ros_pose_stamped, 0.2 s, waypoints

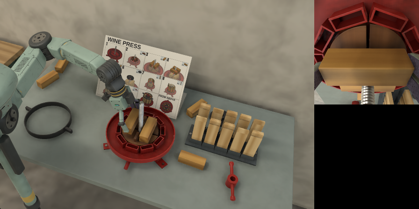R 483 -401 135, 0 -36 -93, 100 0 0, 109. Base. Camera -263 -708 1068, 67 19 -72, 32 -94 6
pose: {position: {x: 0.4833, y: -0.4010, z: 0.1353}, orientation: {x: 0.695, y: 0.695, z: -0.132, w: 0.130}}
gripper: {position: 0.1091}
base: {forward: 0.0000, left: 0.0000, turn_left: 0.000}

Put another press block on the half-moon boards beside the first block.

pose: {position: {x: 0.4843, y: -0.4028, z: 0.1290}, orientation: {x: 0.693, y: 0.696, z: -0.134, w: 0.132}}
gripper: {position: 0.0998}
